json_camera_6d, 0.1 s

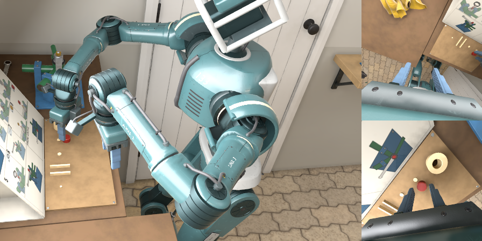R -372 39 1425, -15 75 64, 36 -56 74, 38. L -165 79 1039, -7 72 69, -41 -65 64, 56. Base. Camera 1040, 16 -75 -64
{"right": {"position": [-0.372, 0.039, 1.425], "rotation": [-0.919, -0.347, 0.187, 0.364, -0.563, 0.743], "gripper": 0.038}, "left": {"position": [-0.165, 0.079, 1.039], "rotation": [-0.909, 0.234, -0.344, -0.409, -0.652, 0.639], "gripper": 0.056}, "base": [0.000, 0.000, 0.000]}

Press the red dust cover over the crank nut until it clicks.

{"right": {"position": [-0.372, 0.038, 1.425], "rotation": [-0.917, -0.350, 0.189, 0.367, -0.560, 0.743], "gripper": 0.038}, "left": {"position": [-0.142, 0.104, 1.005], "rotation": [-0.953, 0.086, -0.292, -0.273, -0.661, 0.699], "gripper": 0.056}, "base": [0.000, 0.000, 0.000]}
